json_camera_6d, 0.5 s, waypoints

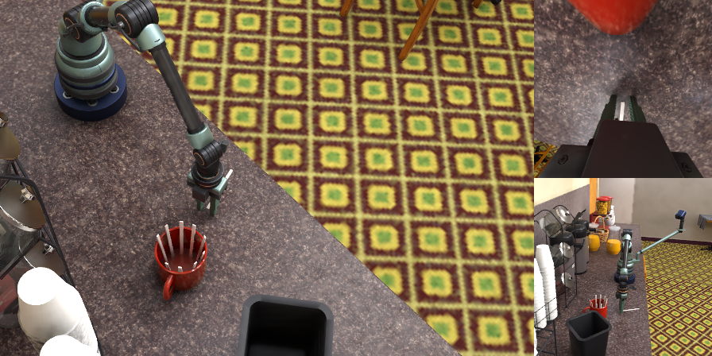R -140 70 1626, -8 52 85, -89 -42 17, 23. Camera 1446, 9 -52 -85
{"arm": {"position": [-0.140, 0.070, 1.626], "rotation": [-0.446, 0.743, -0.499, -0.891, -0.420, 0.171], "gripper": 0.023}}

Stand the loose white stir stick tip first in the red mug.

{"arm": {"position": [-0.140, 0.070, 1.626], "rotation": [-0.446, 0.743, -0.499, -0.891, -0.419, 0.173], "gripper": 0.000}}
